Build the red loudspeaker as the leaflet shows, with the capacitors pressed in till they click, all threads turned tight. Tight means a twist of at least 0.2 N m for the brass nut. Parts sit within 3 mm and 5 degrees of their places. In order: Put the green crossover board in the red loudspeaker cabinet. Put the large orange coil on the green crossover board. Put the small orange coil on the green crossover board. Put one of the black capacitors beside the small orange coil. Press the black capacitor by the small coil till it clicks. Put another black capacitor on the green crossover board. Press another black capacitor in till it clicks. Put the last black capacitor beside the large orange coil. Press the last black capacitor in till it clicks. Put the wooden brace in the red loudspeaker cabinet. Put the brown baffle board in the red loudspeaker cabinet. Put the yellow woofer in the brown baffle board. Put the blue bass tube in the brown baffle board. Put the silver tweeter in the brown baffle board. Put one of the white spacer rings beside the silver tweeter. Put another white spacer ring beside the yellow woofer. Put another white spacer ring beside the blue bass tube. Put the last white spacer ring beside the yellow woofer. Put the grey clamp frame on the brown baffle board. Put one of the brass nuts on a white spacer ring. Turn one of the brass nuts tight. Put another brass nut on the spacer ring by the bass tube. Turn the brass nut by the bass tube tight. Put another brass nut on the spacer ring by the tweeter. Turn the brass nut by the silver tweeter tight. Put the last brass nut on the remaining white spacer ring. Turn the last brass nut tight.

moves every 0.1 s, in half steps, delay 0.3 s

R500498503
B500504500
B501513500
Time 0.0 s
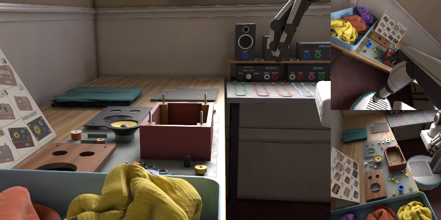C513 R579516447500600500404500529136t521485675i530648677m506649678r482650673l460647646e644416535

B502526500
B502539500
B502550500
B503557500
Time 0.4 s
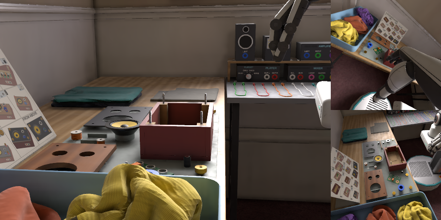C513 R576515441500600499404500529136t521485675i530648677m506649678r482650673l460647646e643416530

B504561501
B504561501
B503560500
B503556500
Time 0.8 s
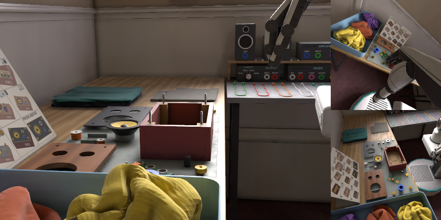C513 R569516419500600500404500528136t521485675i530648677m506649678r482650673l460647646e634416507

B503548500
B502538500
B501526500
B500513500
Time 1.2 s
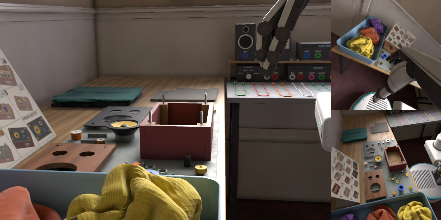C513 R560516396500600500404500528136t521485675i530648677m506649678r482650673l460647646e626416484

hold
hold
R500500500
hold
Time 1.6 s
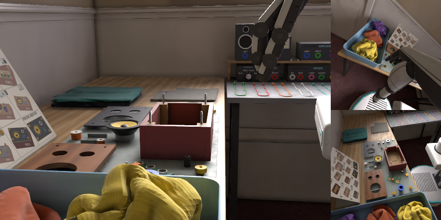C513 R558516390500600500404500528136t521484675i530648677m506649678r482650673l460647646e623416478

hold
hold
hold
R500504503
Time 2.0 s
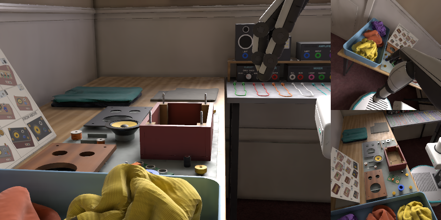C513 R558516390500600500404500528136t521484675i530648677m506649678r482650673l460647646e623416477

R500518503e500518497
R499534502e498536499
R499542502e500544500
R500536503e500542500
R500526503e502532501
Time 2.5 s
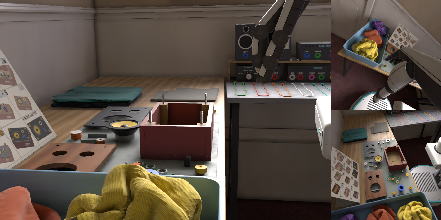C513 R558520390500600500404500528136t521484675i530648677m506649678r482650673l460647646e623420477

hold
hold
hold
hold
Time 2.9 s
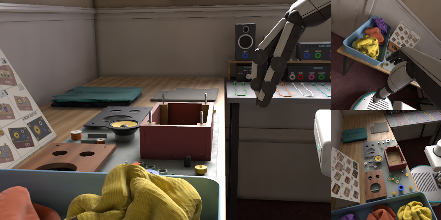C513 R558526390500600500404500528136t521484675i530648677m506649678r482650673l460647646e623426478

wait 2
Ri501500500r500495501
Ri502500500m501500500r500467498l502482507
Ri503500500m502500500r502419471l506440504
Rm503500500r503417436l510413472
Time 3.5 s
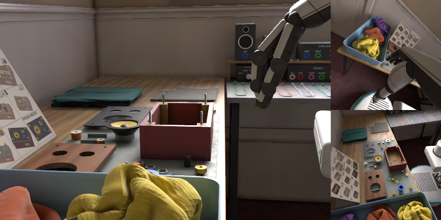C513 R558526390500600500404500528136t521485675i530648677m506649678r482650673l460647646e623426477

Rr503449428l508432436
Rr501487453l503471440
Ri501500500r501500482l500498467
Rr500501495l501501494
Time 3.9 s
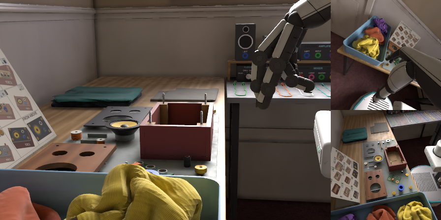C513 R558526390500600500404500528136t521484675i533648677m508649678r484560626l468567635e623426477

R494502508t500504501i500493501m500496500r500500498l501501496
R477510525500504500500t500509501i500488501m500491500
R455520544500510500500t500511501i500486500m500488500r500500499
R437526558500512500500t500513500i500489500m500488500
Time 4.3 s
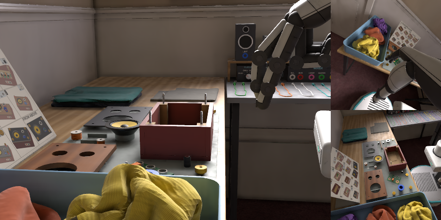C513 R557526390500600500404500528136t521485675i534646678m509648678r486557595l470555588e623426478

R430530568499512502500t500512500i500489500m500488500
R428532571499514502500t500513500i500487500m500488500
R426532570500514503500t500514500i500488500m500488500
R427530568500514503500t500513500i500488500m500488500
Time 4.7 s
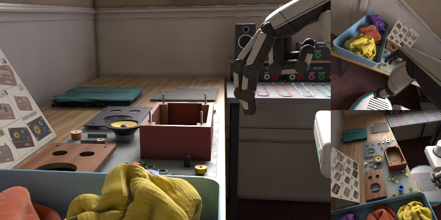C513 R547531399501600500406501535112t522499677i533631678m509635678r486557594l470556585e624426478

R428532571500514503500t500511500i500488500m500488500
R428532571502514504500t500510500i500488500m500488500
R426532570502514504500t500510500i500488500m500488500
R426532570502516504500t500509500i500488500m500488500
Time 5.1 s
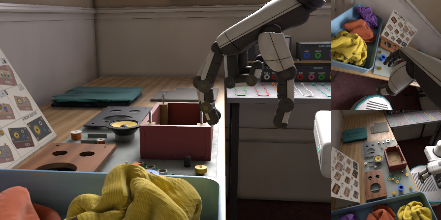C513 R530538414501600499410502544080t522515677i533615678m509619678r486557594l470556585e621426475

R428532571502516504500t500509500i500488500m500488500
R427530568502514504500t500509500i500488500m500488500
R427532568500514503500t500510500i500495500m500488500
R426532570500514503500t500510500i500494500m500495500
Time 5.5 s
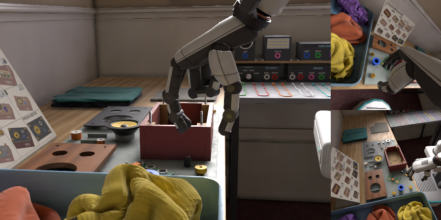C513 R514546429501600499416501554053t522527677i533599678m509604678r486557594l470556585e613427470

R427534568502514504500t500510500i500497500m500495500
R432532564502514504500t500501499i500496499m500498499
R440530558502512504500t499500500i500499500m500499500
R452526544502508504500t500503500m500498500
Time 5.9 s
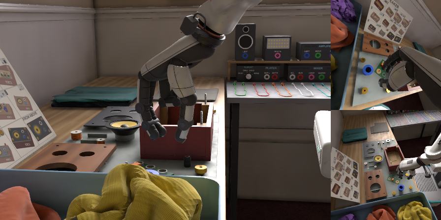C513 R498553444501600499421502562030t522539677i534590678m509592678r486557594l470556585e601430466

R467520531502506504500t500505500i500499500m500498500r500500499l500500499
R486508515t500501500i500500499m500499500r500501500
R496500505t500501500i500501500r500500501
Ri500501500m501500500r500500501l501500500
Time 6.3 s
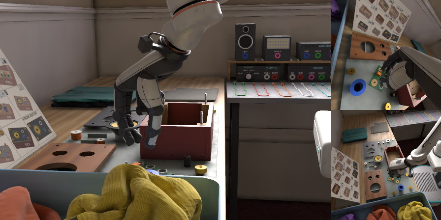C513 R485561456501600499427501568023t522544676i534588678m509589678r486557594l470556585e590433465

hold
hold
hold
R503496502
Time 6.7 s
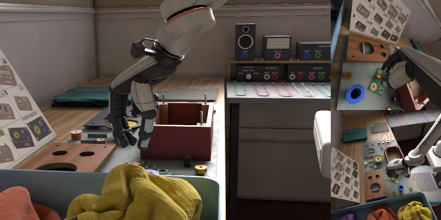C513 R484561456500600500427500568023t522544676i534588678m509589678r486557594l470556584e590433465

Rm499500500
R503496502
hold
hold
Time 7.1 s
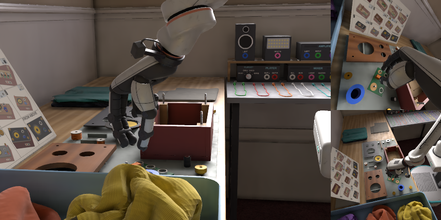C513 R484561456499600500427500568022t522544676i534588678m509589678r486557594l470556584e590433465

R502516501
R502534501
R500546503
R500546503
R500540503
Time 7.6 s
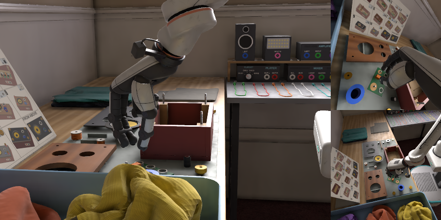C513 R485563456500600500427500568022t522545676i534588678m509589678r486557594l470556584e588434464

R502528501
R502512501
hold
hold
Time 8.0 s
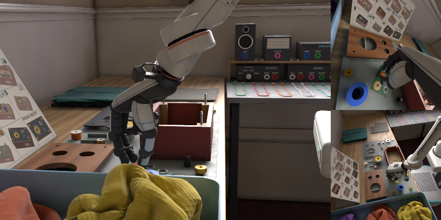C513 R484573457500600500427500568022t522545676i534588678m509589678r486557594l470556584e583437463

Rt500502500i500498500m500497500
Rt500504500i500496500m500495500
Rt500504500
Rt499504500i500496500m500495500
R502498501498502499500t499504500i500496500
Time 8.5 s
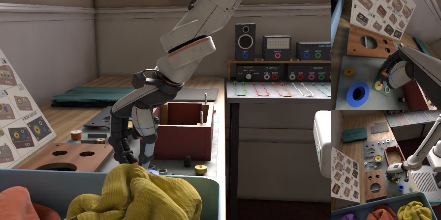C513 R484574457500600500427500568020t522545676i534587678m509587678r486557594l470556584e582437463

Rt500502500i500499500m500499500r500500499
R503500502500500500500t501510497i499496499m500496498r500500497l500500498
Rt502519493i498492497m500491495r500500496l501500496
R502492501t502522492i498490496m500490495r500500496
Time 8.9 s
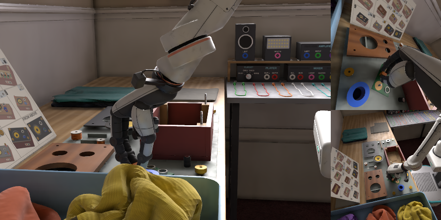C513 R484574456500600499428500569011t521549677i534582678m509582678r486557594l470556584e582437463

R502466501t502522492i498489496m499488495r500500496l501501496
R502434504r500500496l501501496
R504408508500504500500r500500496
R506394515500506500500t502522492r500501496l500501497
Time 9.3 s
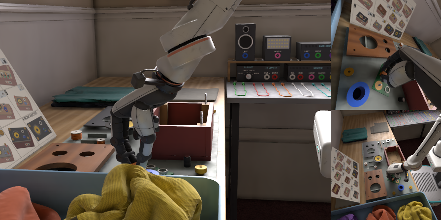C513 R484571457500600500427500569008t522552676i533582677m509582677r486557589l470556580e584436463

R509390524500508500500r500501496l500501497
R512396534498514499500
R517414545500518497500r499501496l500501497
R520432557501522498500
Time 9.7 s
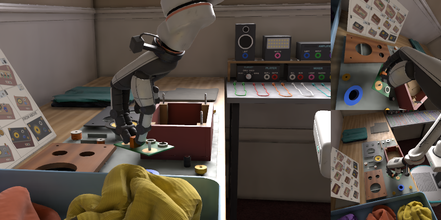C513 R485550460499600500430499572008t522552676i533582677m508581678r486557584l470558576e596431468

R525454571501528498500
R529476581501532498500r500502499l500501499
R533498589501536498500
R536514596501538498500
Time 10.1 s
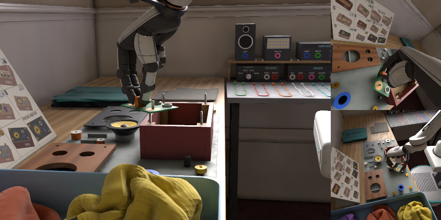C513 R489535469499600499441500580008t522552676i533582677m508581678r486558581l469559573e605428472

R535528598500538500500r499502499
R536538599503540500500
R536542599503540500500
R535542598503538500500
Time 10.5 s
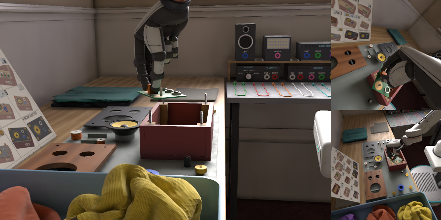C513 R496537491499600498467501594008t522552676i533582677m508581678r486560580l469560572e606428475

R535550593503538500500
R531562585503536500500
R526574569503528500500
R519580551503520500500
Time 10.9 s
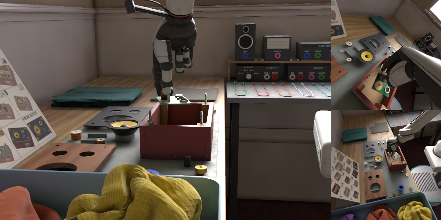C513 R503545510499600499492501600008t522552676i533582677m508581678r485561579l469560572e600429478

R513574532503512500500
R508556513503506500500
R505530504
hold
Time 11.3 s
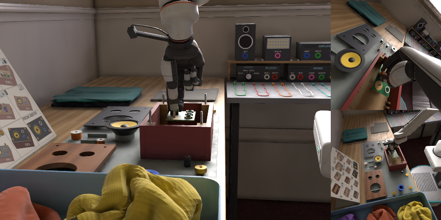C513 R507563524499600499512501599008t522552676i533582677m508581678r485561579l469560572e589433481

hold
hold
R502500501
R502504501501500498500
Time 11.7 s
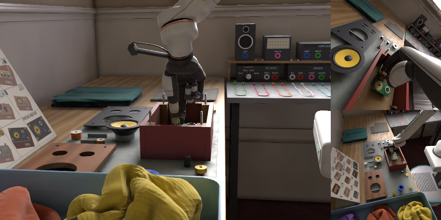C513 R508567524499600500513500599008t522552676i533582677m508581678r485561579l469560572e586434481

R499508502
R499508502
R500504500
R502502501500498500500
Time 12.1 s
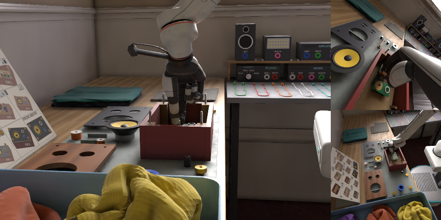C513 R508568525500600500513500599008t522552676i533582677m508581678r485561579l469560572e585435482

R502504501t501521492
R502504501500500500500
R503504500
R503504500
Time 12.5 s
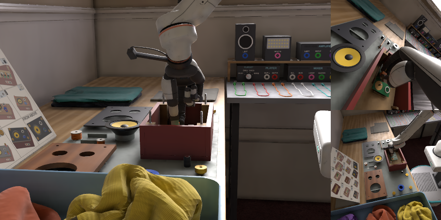C513 R507570525500600500512500599008t522552676i533582677m508581678r485561579l469560572e584435482

R503506500
hold
R502498501
hold
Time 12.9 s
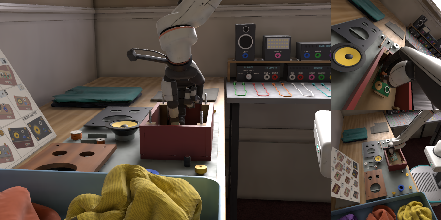C513 R507571525500600501512499599008t521551676i533581677m508581677r485561579l469560572e583436482

hold
hold
hold
hold
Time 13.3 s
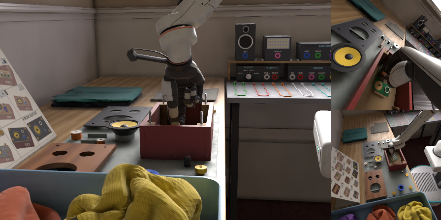C513 R507570525500600501512499599008t521551676i533581677m508581677r485561579l469560572e583436482

R503496500
R503492500
hold
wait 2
R502498501498500499500
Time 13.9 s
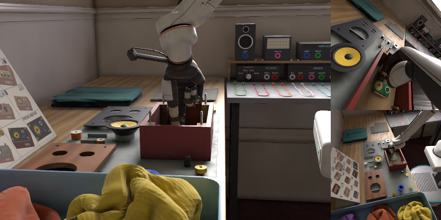C513 R508570525500600501512499599008t521552676i533581677m508581677r485561579l469560572e584435482

R499500502
R499502502498502499500
R500504500
R503506500498500499500
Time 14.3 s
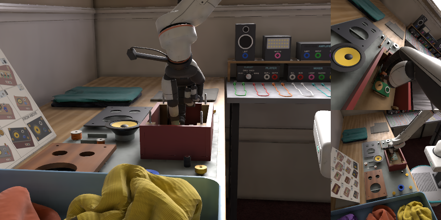C513 R507570525501600500512500599008t521552676i533581677m508581677r485561579l469560572e584436482

R503506500
R502504501
R502498501
hold
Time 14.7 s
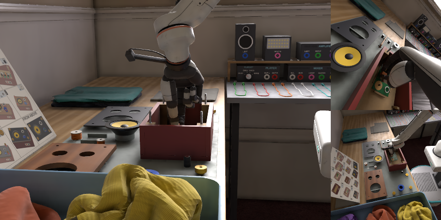C513 R507571525502600499513501599008t521551676i533581677m508581677r485561579l469560572e583436482

R503500500
hold
hold
hold
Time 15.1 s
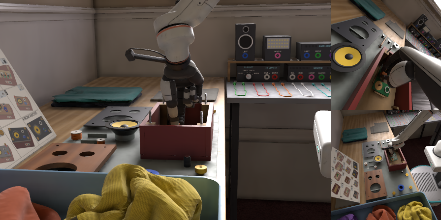C513 R507570525502600499513501599008t521551676i533581677m508581677r485561579l469560572e583436482

R502496501
R502492501
hold
hold
hold
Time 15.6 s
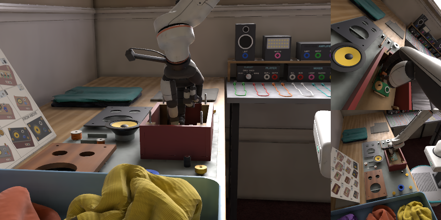C513 R507570525502600499513501599008t521551676i533581677m508581677r485561579l469560572e583436482

hold
R503500500500502500500
R503502500
R502504501500502500500
R502504501
R502504501
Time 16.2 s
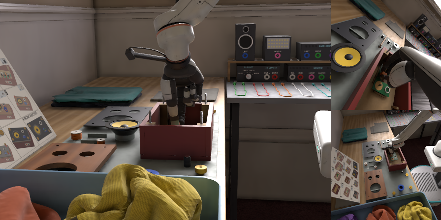C513 R507570525502600499514501599008t521551676i533581677m508581677r485561579l469560572e583436482

hold
R500500500
R501500498
R503500500
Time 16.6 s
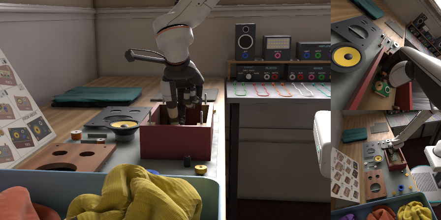C513 R507571525502600499514501599008t521551676i533581677m508581677r485561579l469560572e582436482

hold
hold
Rt500511497i499495499m500494498
Rt501500500i500500501m500499500
